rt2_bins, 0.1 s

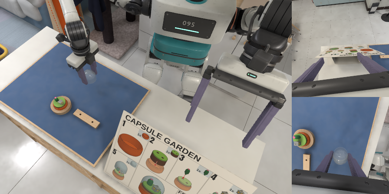R 364 -372 70, 0 1 -100, -94 33 0, 55. L 636 97 388, 48 -12 -87, -24 -97 0, 128. Base. Camera 864 -54 843, -51 -6 -86, -21 98 6

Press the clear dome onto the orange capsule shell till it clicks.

0 143 119 133 128 128 128 166 128 128 128 128 128 128 0 128 128 128
